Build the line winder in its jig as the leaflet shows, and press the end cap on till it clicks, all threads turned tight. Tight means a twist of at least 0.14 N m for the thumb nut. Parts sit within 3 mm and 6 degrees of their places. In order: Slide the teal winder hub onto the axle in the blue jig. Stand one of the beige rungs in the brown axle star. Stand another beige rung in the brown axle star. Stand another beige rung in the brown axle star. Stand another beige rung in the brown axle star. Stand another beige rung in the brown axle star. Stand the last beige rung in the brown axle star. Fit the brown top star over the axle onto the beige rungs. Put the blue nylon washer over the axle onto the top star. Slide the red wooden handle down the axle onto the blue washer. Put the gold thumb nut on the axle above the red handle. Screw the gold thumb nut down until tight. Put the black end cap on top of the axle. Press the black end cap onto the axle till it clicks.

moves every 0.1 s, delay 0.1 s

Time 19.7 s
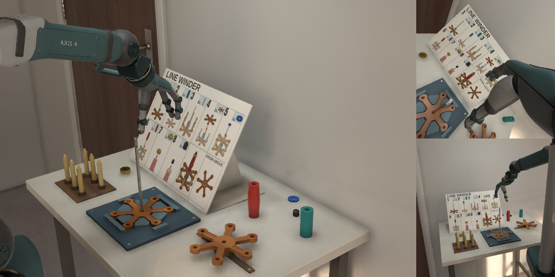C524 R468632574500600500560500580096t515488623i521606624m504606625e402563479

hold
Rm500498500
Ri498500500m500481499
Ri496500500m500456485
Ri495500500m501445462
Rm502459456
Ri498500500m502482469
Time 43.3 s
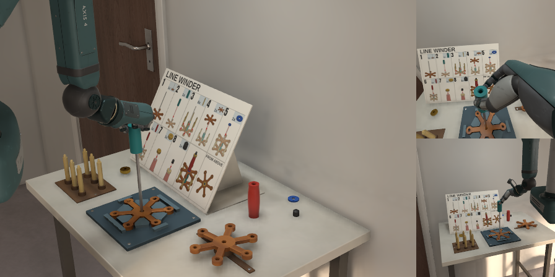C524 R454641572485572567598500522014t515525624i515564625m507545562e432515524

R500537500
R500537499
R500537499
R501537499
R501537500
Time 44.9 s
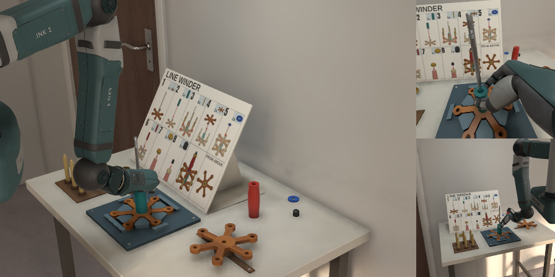C524 R454677572485572567598500522015t515524624i515565626m507545562e443554540

Rt500503499i500497499
Rt500499500i500501500
Rt500497500i500503500
Rt500495500i500505500
Rt500492500i500510500m500499505
Rt500496500i500507500m500499506
Rt500499500m500501507
R500499499m499500506
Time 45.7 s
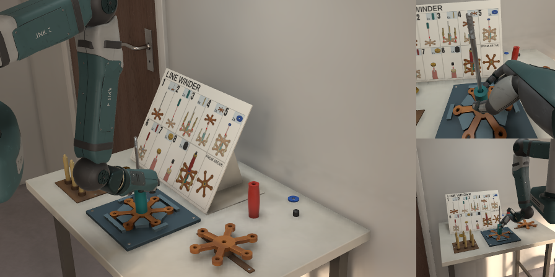C524 R454677572485572567598500522026t515518624i515574626m507544568e443554540

R501493493500501500500t500501500m499500505
R502487487500503500500m500499504
R503482483501504500500m500500502
R504479481500504500500
R505474478498502497500m500500501
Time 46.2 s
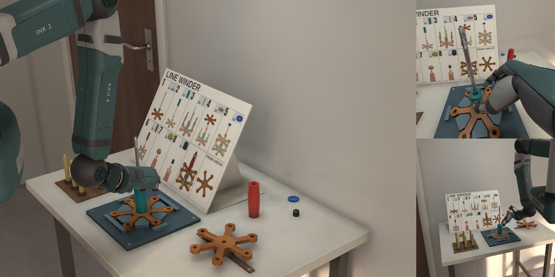C524 R455672567487572568598500518025t515519624i515575626m506544574e445548537

R506468476495500494500
R507458478492497491500
R508450483490494489500
R506451496489491489500
R503456510490488489500
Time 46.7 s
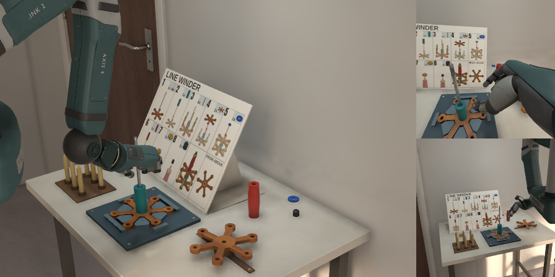C524 R460650557495582557596487526025t515519624i515575626m506544574e443525525

R498464521491486489500
R494472525491485490500
R491478527492484491500
R488482528492484491500
R485486527493484491500
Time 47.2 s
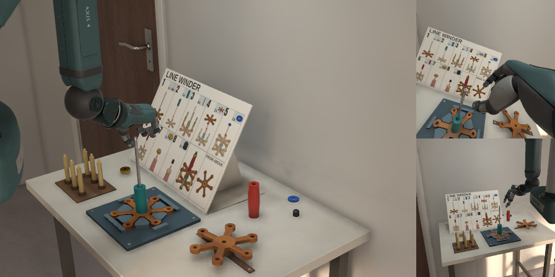C524 R457636567498589545584477550025t515519624i515575626m506544574e430509519

R483489526493484490500
R481491525494484490500
R480492524494484490500
R478494522494484490500
R476496520494484490500
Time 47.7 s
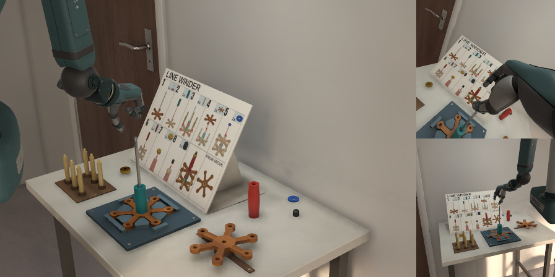C524 R449632578503594534561471574025t515519624i515575626m506544574e421505519

R475497518495484490500
R474498517495484490500
R473500515495484490500
R472501514496484490500
R471502512496484489500
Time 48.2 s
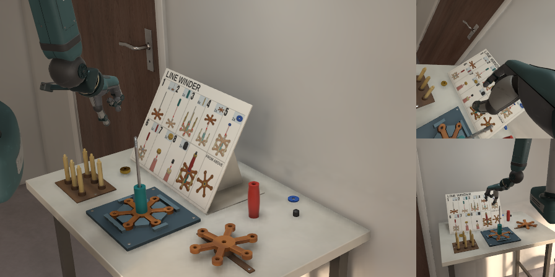C524 R436631586512595527532470590025t515519624i515575626m506544574e414505522

R471503511496484489500
R470505509496484489500
R470506508497484489500
R470507506497484489500
R469508505497484489500
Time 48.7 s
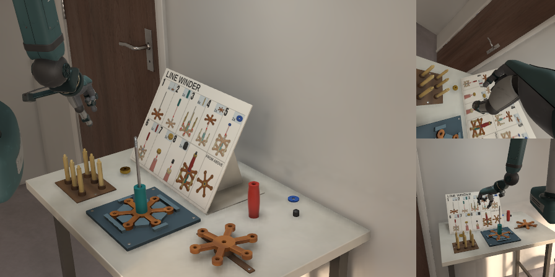C524 R421633591525593527496473596025t515519624i515575626m506544574e407506526

R469510504497484489500
R469512503498484489500
R470514502499484489500
R470517501499484489500
R471521501499484489500
